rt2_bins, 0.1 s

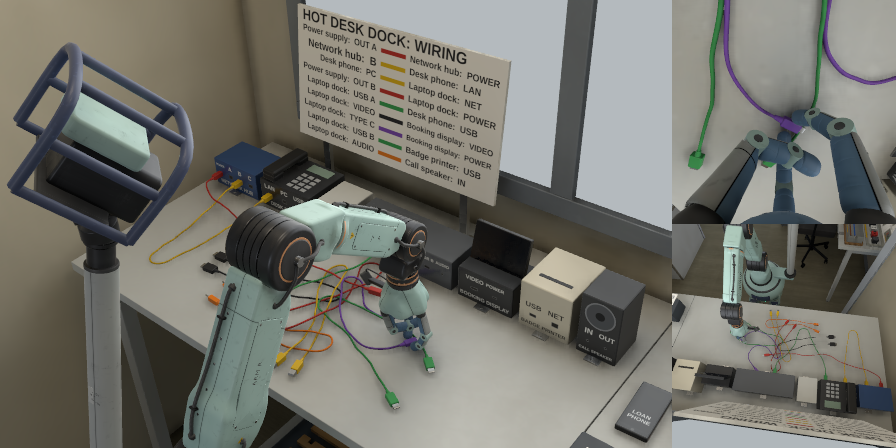R 471 2 16, 2 -1 -100, 86 -51 3, 29, tips 0 29 102, 17 10 147, -17 10 146. Base. Camera -501 -759 1179, 59 56 -58, 65 -76 -7

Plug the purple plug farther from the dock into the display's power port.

0 128 128 128 128 128 128 204 128 128 128 128 128 128 128 128 128 128 128 128
